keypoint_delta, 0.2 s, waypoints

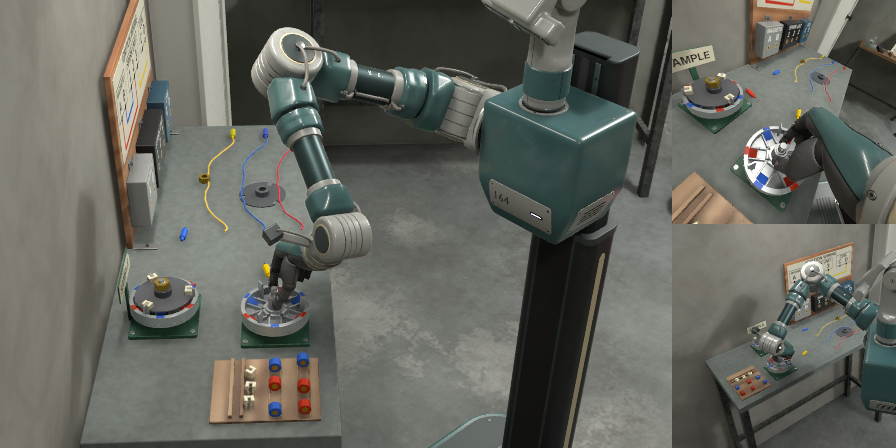R -94 996 1283, -34 94 -8, -28 -2 96, 9, tips 15 30 124, 15 62 125, 6 45 63, -10 43 56, -22 42 51. Base. Camera 1063, 0 55 83, 100 -1 0

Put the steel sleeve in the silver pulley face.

R501508500497499509502500492t502516495i503483494m500500500r500500500l501499500 B500500500
